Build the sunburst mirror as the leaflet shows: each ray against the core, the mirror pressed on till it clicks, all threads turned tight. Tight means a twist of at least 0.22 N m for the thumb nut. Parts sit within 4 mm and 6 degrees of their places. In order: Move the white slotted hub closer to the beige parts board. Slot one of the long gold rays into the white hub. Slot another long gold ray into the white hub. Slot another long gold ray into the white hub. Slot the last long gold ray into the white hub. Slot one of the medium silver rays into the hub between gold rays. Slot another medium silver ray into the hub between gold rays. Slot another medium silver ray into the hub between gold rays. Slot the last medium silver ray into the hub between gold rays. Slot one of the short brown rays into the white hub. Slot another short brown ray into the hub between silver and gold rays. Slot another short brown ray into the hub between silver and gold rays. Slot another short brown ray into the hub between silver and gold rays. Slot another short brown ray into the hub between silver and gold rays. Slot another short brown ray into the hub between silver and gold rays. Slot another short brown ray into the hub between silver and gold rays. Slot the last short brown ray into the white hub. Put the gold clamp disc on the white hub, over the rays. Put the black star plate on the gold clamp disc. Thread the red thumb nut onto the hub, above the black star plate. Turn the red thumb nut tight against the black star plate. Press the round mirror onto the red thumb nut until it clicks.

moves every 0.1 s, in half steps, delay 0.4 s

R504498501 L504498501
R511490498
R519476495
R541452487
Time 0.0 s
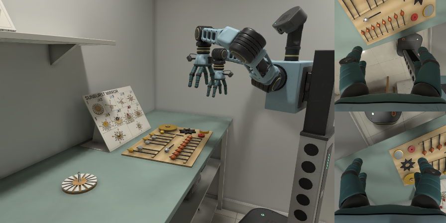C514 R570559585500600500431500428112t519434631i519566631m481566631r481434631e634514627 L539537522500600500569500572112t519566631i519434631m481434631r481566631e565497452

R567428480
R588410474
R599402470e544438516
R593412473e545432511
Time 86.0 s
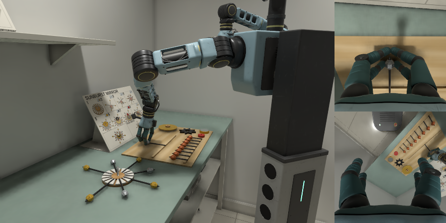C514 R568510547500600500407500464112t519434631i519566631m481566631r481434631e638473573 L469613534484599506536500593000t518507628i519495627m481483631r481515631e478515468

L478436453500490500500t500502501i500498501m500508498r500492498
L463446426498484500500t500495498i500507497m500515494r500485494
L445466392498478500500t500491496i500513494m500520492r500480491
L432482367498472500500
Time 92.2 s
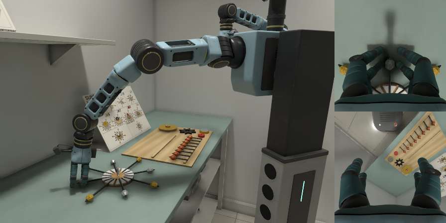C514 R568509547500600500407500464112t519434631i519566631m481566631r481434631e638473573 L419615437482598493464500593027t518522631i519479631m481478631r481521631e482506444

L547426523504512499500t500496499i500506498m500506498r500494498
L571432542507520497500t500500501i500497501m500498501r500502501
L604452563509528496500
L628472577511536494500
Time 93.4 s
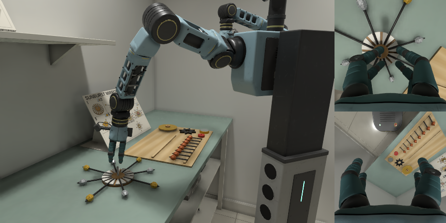C514 R568509547501600500407501464112t519434631i519566631m481566631r481434631e638473573 L453601458487599507496492600024t519520631i519480631m481480631r481520631e494482430

L647506585511538486500e485528505
L632510576509534485500e478538508
L603512558506528489500
L573510542505520493500
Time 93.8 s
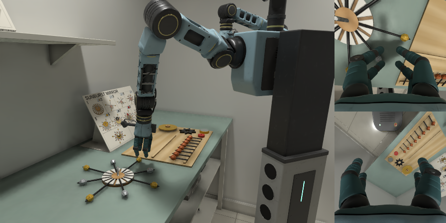C514 R568510547500600500407501464112t519434631i519566631m481566631r481434631e638473573 L477601473496599515517486598024t519520631i519480631m481480631r481520631e495479430

L543508522
hold
L510500502500502498500
L506500499
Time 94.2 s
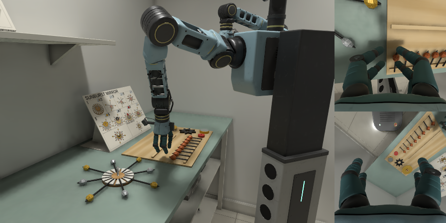C514 R568509547500600500407500464112t519434631i519566631m481566631r481434631e638473573 L497602484506598518533481592024t519520631i519480631m481480631r481520631e492484431

hold
hold
hold
hold
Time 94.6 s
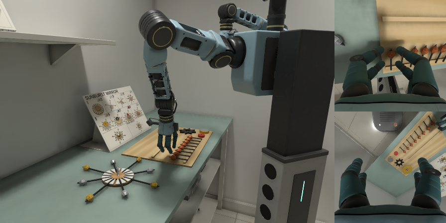C514 R568509547500600500407500464112t519434631i519566631m481566631r481434631e638473573 L500603487508598519536479591024t519520631i519480631m481480631r481520631e491487432

hold
L500500498
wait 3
L505516505
L508532512500498500500
L508546514
L508548514
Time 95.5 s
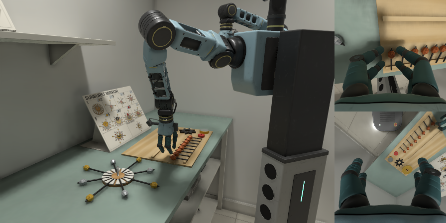C514 R568509547500600500407500464112t519434631i519566631m481566631r481434631e638473573 L500603486508598519536479591024t519520631i519480631m481480631r481520631e491487432

L506540509
L505530507
L504518503
L504510501t500494500i500506500m500505500r500495500
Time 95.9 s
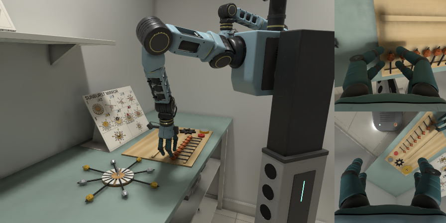C514 R568509547500600500407500464112t519434631i519566631m481566631r481434631e638473573 L501608488508598519535479591024t519520631i519480631m481480631r481520631e488491434

hold
L502504500t500494500i500506500m500505500r500494500
L502502500t500498499i500503499m500503499r500496499
Lt500496497i500507496m500510496r500490496
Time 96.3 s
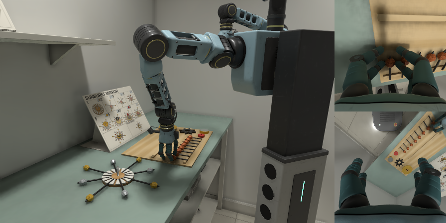C514 R568509547500600500407500464112t519434631i519566631m481566631r481434631e638473573 L501613489508598519535479591024t519520631i519480631m481480631r481520631e486496437

Lt500492496i500513494m500516494r500484493
Lt500491496i500515493m500519492r500481491
Lm500519492r500480491
Lt500498500i500503499m500516494r500485494
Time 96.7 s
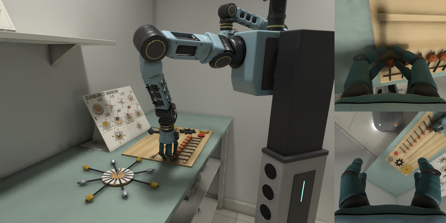C514 R568509547500600500407500464112t519434631i519566631m481566631r481434631e638473573 L501613489508598519535479591011t519513631i519486631m481482631r481517632e485496438

Lt500505502i500493502m500506498r500495498
L502498498i500493503m500505499r500496499
L502486498
L500472498t500498499i500503499m500511496r500488496
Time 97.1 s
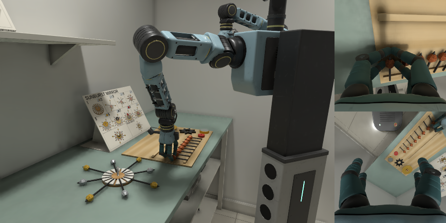C514 R568510547500600500407500464112t519434631i519566631m481566631r481434631e638473573 L501614489508598519535480591000t519507628i519495627m481483631r481516631e485496438

L494450497t500492496i500512494m500519492r500481492
L481436494500504502500t500491496i500513494m500520491r500480491
L452436485495510503500t500495498i500509496
L419446478493516503500t500502501i500498501m500511496r500490496e523448484
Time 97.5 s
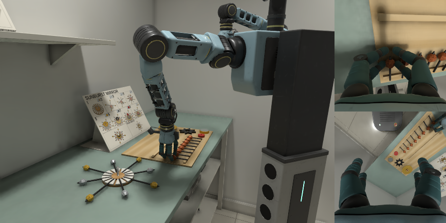C514 R568510547500600500407500464112t519434631i519566631m481566631r481434631e638473573 L501613489508598519535479591007t519512630i519489629m481483631r481517631e485496438

L380464469491522504500t500505502i500492503m500505498r500496499e513466494
L348482463489528506500t500505502e502490502
L331496458488532508500t500501501i500498501m500508498r500492498e490514510
L323508456488534508500t500495498i500508497m500516494r500485494e481534517
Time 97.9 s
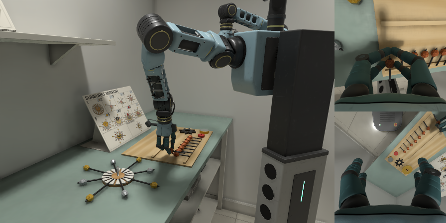C514 R569509547500600500407500464112t519434631i519566631m481566631r481434631e638473573 L497604488507598518538481591000t519508628i519495627m481483631r481516631e489489434

L321516456488534510500t500491496i500513494m500520492r500480492e473550525
L323524454488534510500
L335528457488532512500t500498499i500504498m500516494r500485494
L355528460490528512500t500505502i500494502m500506498r500495498
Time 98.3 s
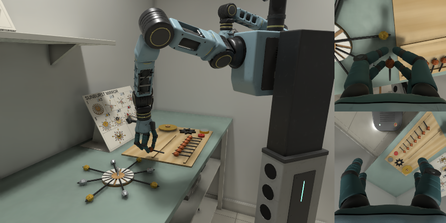C514 R568510547500600500407500464112t519434631i519566631m481566631r481434631e638473573 L474601482507599510551488585006t519511630i519490629m481483631r481517631e490486433

L388524469492522511500t500506502i500492503m500505498r500496499
L423518477494516509500t500504502
L456510486t500497499i500503499m500512496r500489496
Lt500491496i500512494m500519492r500481492
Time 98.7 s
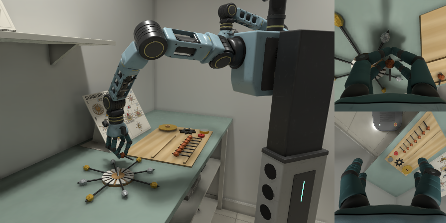C514 R568509547500600500407500464112t519434631i519566631m481566631r481434631e638473573 L446605475504600504566495575000t519508628i519495627m481483631r481516631e485494438

Lt500491496i500513494m500520492r500480492
L500500498t500495498r500481492
Lt500502501i500499501m500511496r500490496
Lt500506503i500493503m500505499r500496499
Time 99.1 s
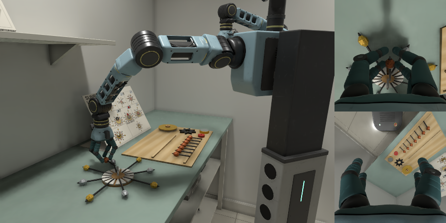C514 R568509547500600500407500464112t519434631i519566631m481566631r481434631e638473573 L433608472501600501572499569003t519510629i519491629m481483631r481517631e482501444

Lt500505502
L502500498t500501500i500498501m500509497r500492497
L503510496504500503500t500494497i500508496m500516493r500484493
L501520494505498505500t500491496i500513494m500520491r500480491
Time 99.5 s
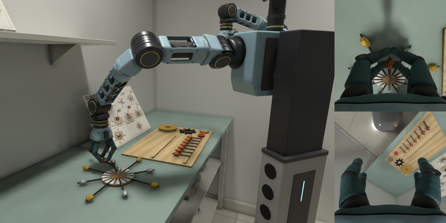C514 R568509547500600500407500464112t519434631i519566631m481566631r481434631e638473573 L433609472500600500572500569000t519508628i519494627m481483631r481516631e482501444

L503528493505498507500r500481492
L503528494t500498500i500503499m500516494r500485495
L505524495502500502500t500505502i500493503m500505498r500495499
L505518495t500506502i500492503m500504499r500496499
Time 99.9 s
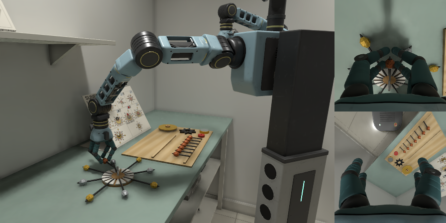C514 R568509547500600500407500464112t519434631i519566631m481566631r481434631e638473573 L433609472499600501572500569000t519508628i519494627m481483631r481516630e482501444

L507512495t500504501i500494502
L507506495t500497499i500503499m500512496r500488496
L507502495t500491496i500512494m500519492r500481492
Li500513494m500520492r500481492
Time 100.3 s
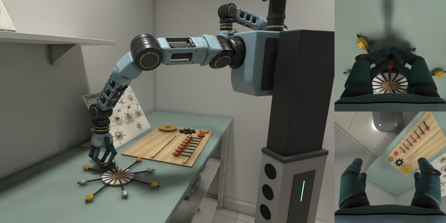C514 R568509547500600500407500464112t519434631i519566631m481566631r481434631e638473573 L433614471497600503572500569001t519510629i519493628m481483631r481517631e481503445

L505498497t500499499i500504498m500514494r500487494
Lt500508502i500492502m500504498r500497498
Lt500513503i500484504m500496500r500505500
Lt500512503m500495500r500506500
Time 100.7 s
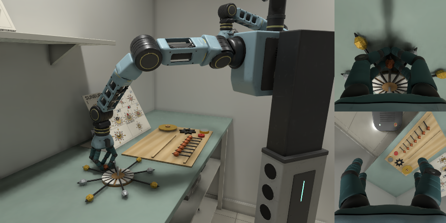C514 R568509547500600500407500464112t519434631i519566631m481566631r481434631e638473573 L433615470497600503572500569000t519507628i519495627m481483631r481516631e481503446

Lr500505501
Li500495501
Lr500501500
hold
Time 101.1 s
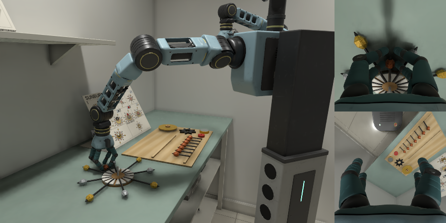C514 R568509547500600500407500464112t519434631i519566631m481566631r481434631e638473573 L433615470497600503572500569015t519517630i519486629m481481631r481519631e481503446

hold
L502484498
L504468501m500501500r500499500
L509446504t500496499i500506499m500506499r500494499
L520430510502498500500t500499500i500501500m500502500r500498500
L545428523502494502500t500496499i500507498m500506498r500494498
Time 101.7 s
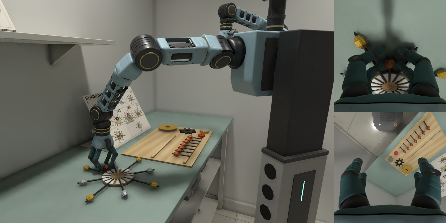C514 R568509547500600500407500464112t519434631i519566631m481566631r481434631e638473573 L433615470497600503572500569026t519521631i519479631m481478631r481522631e481503446

L572436540504488503500t500501501i500499501m500499501r500501501
L603456558504484503500i500498501e522456470
L627474573504480503500e516466483
L641488582506478503500m500499500e510478490
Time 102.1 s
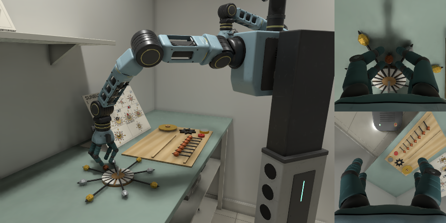C514 R568510547500600500407501464112t519434631i519566631m481566631r481434631e638473573 L434609471497600503572500569022t519519630i519481630m481481631r481519630e483499442

L648496587506478503500e502492498
L652498590506478503500
L652498590506478503500
L652498588505476505500
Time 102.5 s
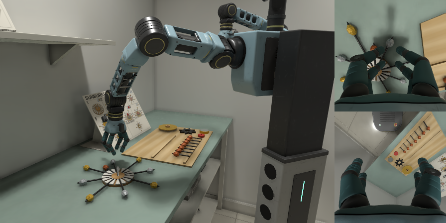C514 R568509547501600500407501464112t519434631i519566631m481566631r481434631e638473573 L447601478494600504567501575023t519520631i519481631m481481631r481519631e487491437

L652498588505476505500
L652500588505476505500
L648498587505476505500
L637500581505478505500
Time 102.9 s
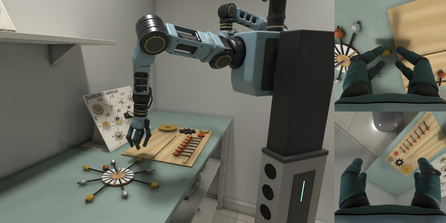C514 R568509547501600500407501464112t519434631i519566631m481566631r481434631e638474573 L470601492492600505557501582024t519520631i519480631m481480631r481520631e486490438

L625500573505480505500
L597504555503484505500
L570504538
L541504520
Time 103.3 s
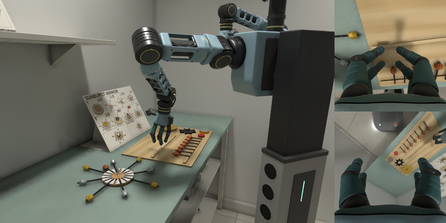C514 R568509547500600500407501464112t519434631i519566631m481566631r481434631e638474573 L494601506488599505547501589024t519520631i519480631m481480631r481520631e482500445

hold
L508500501500498500500
hold
hold
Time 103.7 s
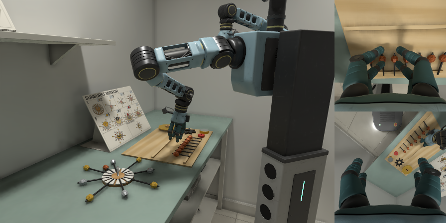C514 R568510547500600500407500464112t519434631i519566631m481566631r481434631e638473573 L510601516485599506538500593024t519520631i519480631m481480631r481520631e479513457

hold
L502518502
L504536503
L504550503
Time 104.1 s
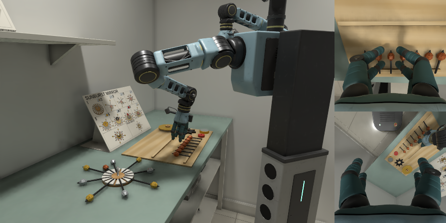C514 R568509547500600500407500464112t519434631i519566631m481566631r481434631e638473573 L512602517484599506537500593024t519520631i519480631m481480631r481520631e479516459

L504550501502498500500e502520521
L502542500e503516517
L502530498
L502518498
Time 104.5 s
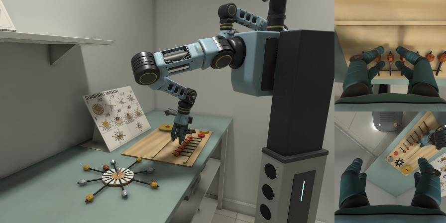C514 R568509547500600500407500464112t519434631i519566631m481566631r481434631e638474573 L512605518485599506537500593024t519520631i519480631m481480631r481520631e479517460

L502510498t500494500i500505500m500505500r500494500
L502506498
Lt500494500i500505500r500494500
Lt500498499i500502499m500502499r500497499
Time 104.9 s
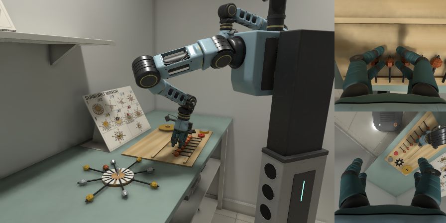C514 R568509547500600500407500464112t519434631i519566631m481566631r481434631e638473573 L512612518484599506536500593024t519520631i519480631m481480631r481520631e479520462

Lt500496498i500507497m500508497r500491496
Lt500492496i500513494m500515494r500484493
Lt500490496i500516493m500520492r500479491
Lt500492496
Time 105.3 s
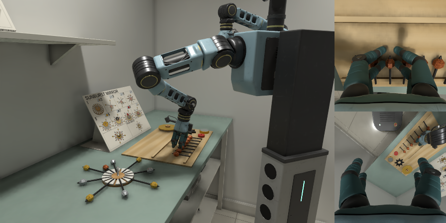C514 R568509547500600500407500464112t519434631i519566631m481566631r481434631e638473573 L513613518484599506536500593013t519514631i519485631m481482631r481517632e480521463

Lt500498499i500504498m500516494r500484493
L502498500t500505502i500494503m500505498r500494498
L502486500i500493503m500504499r500495498
L500470498
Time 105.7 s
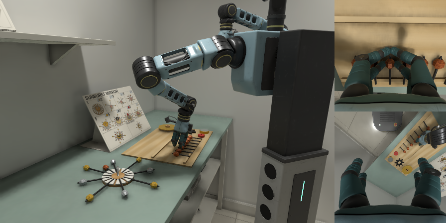C514 R568510547500600500407500464112t519434631i519566631m481566631r481434631e638473573 L512613518484599506536500593000t519507628i519495627m481483631r481516631e480521462

L495450493t500497499i500503499m500512496r500488496
L487438485t500492496i500512494m500519492r500481492
L461440468500496502500t500492496i500513493m500521491r500480491
L434450449500492502500i500509496
L404470425498488500500t500501501i500499501m500511496r500489496
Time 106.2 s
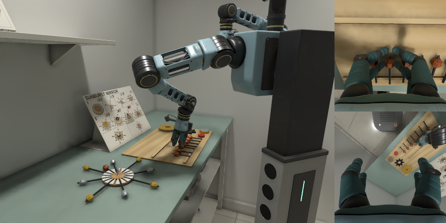C514 R568510547500600500407500464112t519434631i519566631m481566631r481434631e638473573 L512610518484599506536500593006t519511630i519489629m481482631r481516631e480520462

L381484408498486500500t500505503i500493503m500505499r500496499
L367492397500486500500t500505502
L360496392500484500500t500502500i500498500m500508497r500492497
L356496389500484502500t500495498i500507497m500516494r500484494e540422438
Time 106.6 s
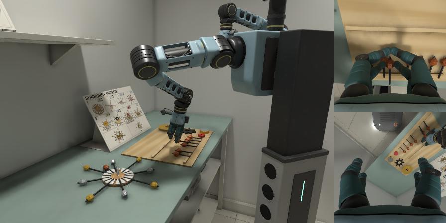C514 R568510547500600500407500464112t519434631i519566631m481566631r481434631e638473573 L506602513484598506534500594000t519507628i519495627m481483631r481515631e479511455

L356496389500484502500t500491496i500513494m500521491r500480491
L356496391500484502500i500511495m500520492
L356496389500484502500t500498499i500504498m500516494r500484493
L354500389500484502500t500505502i500494502m500506498r500494498
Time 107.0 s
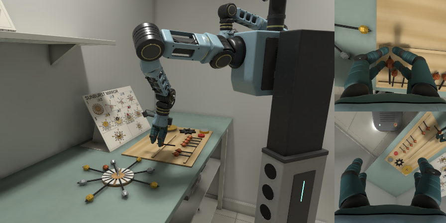C514 R568509547500600500407500464112t519434631i519566631m481566631r481434631e638473573 L485601497484599504526500597005t519511629i519490629m481482631r481516631e483495442

L354506389500484502500t500506502i500492503m500505499r500495499e503500496
L356514389500484502500t500504501i500494502e494522501
L358520392502484502500t500497499i500503499m500512496r500488496e485546505
L368526400502484502500t500491497i500512495m500519492r500481492
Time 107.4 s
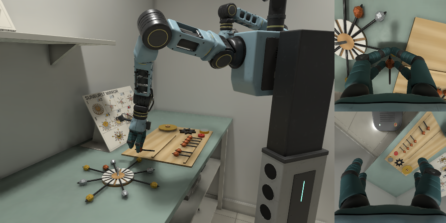C514 R568509547500600500407500464112t519434631i519566631m481566631r481434631e638473573 L459601478484599502517500599000t519508628i519494627m481483631r481516631e489485435

L381526410500486502500t500491496i500513494m500520491r500480491
L409522432500490502500
L438516454t500501500i500499500m500511496r500489495
L468510474t500505502i500493503m500504499r500495498
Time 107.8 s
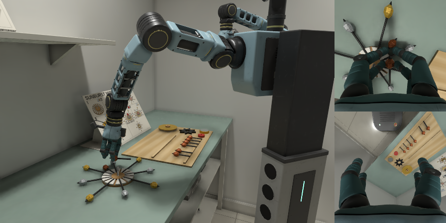C514 R568509547500600500407500464112t519434631i519566631m481566631r481434631e638473573 L439604462484599501509500600003t519510629i519491628m481483631r481516631e488488435

L488504488500498502500t500505502i500493503
Lt500502501i500498501m500508497r500492497
Lt500495498i500507497m500516494r500484494
L502500500t500491496i500513493m500520491r500480491
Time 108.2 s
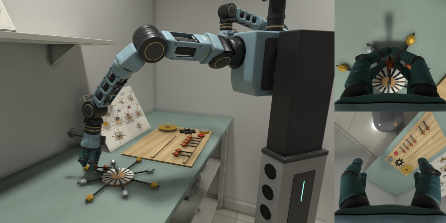C514 R568509547500600500407500464112t519434631i519566631m481566631r481434631e638473573 L424607452484599501503500600000t519508628i519494627m481483631r481516631e485496438

Li500511495m500520492
Lt500498499i500504498m500516494r500484493
Lt500505502i500493502m500505498r500494498
L504500501t500506503i500492503m500504499r500495499
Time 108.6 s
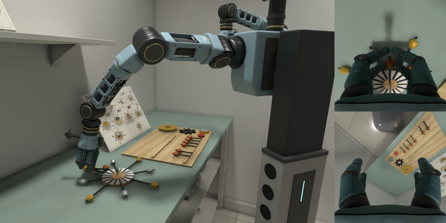C514 R568509547500600500407500464112t519434631i519566631m481566631r481434631e638473573 L423608451483599501502500600000t519508628i519493628m481483631r481516631e485498439

L506510499499500504500t500505502
L508520500500500508500t500497499i500504499m500512496r500488496
L510528500500500510500t500491496i500513495m500519492r500481492
L508528500t500491496i500514494m500520492r500480491
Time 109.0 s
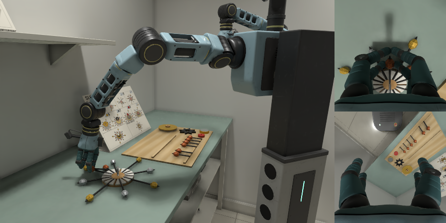C514 R568510547500600500407500464112t519434631i519566631m481566631r481434631e638473573 L423608451483599501502500600001t519509629i519492627m481482631r481516631e484498439

L508522500i500509496m500520492
L506518499t500501501i500499501m500511497r500489496
L508512500t500505502i500493502m500505498r500496498
L509506498t500505502i500493502m500505498
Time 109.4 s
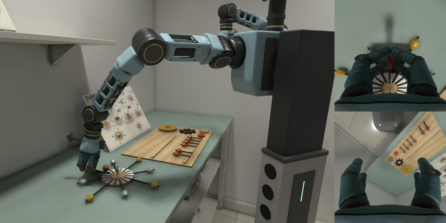C514 R568509547500600500407500464112t519434631i519566631m481566631r481434631e638473573 L424611451480598501502500600000t519507628i519495627m481483631r481515631e484499440

L509502498t500501500i500498500m500508497r500492497
Lt500497499i500504499m500512496r500488496
L506498499t500500499i500501499m500508497r500492497
Lt500507501i500493501m500501499r500500499
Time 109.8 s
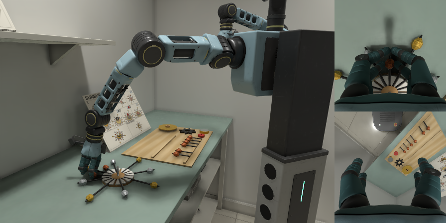C514 R568509547500600500407500464112t519434631i519566631m481566631r481434631e638473573 L425614451479598501502500600002t519510629i519492628m481482631r481516631e483500441

Lt500512502i500487503m500496500r500505500
Li500488503r500505500
Lm500496501r500505500
Lm500498501r500502501
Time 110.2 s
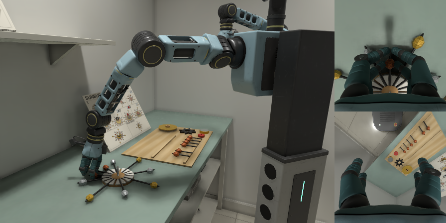C514 R568509547500600500407500464112t519434631i519566631m481566631r481434631e638473573 L425615451478598501502500600003t519510629i519492628m481482631r481516631e483500441

Lm500499500r500501500
hold
hold
hold
